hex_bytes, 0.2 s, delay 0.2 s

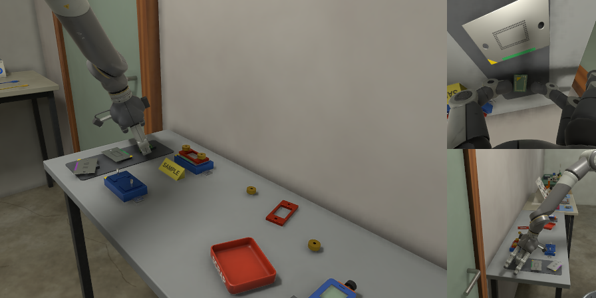R -236 437 972, 24 94 22, -43 -10 90, 34, tips 0 -29 158, 30 124 157, 0 28 160, -30 124 157. Camera 457, 2 41 91, 100 -4 0

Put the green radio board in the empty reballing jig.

80280480A800800800C6B800800800800800800800800800800800800
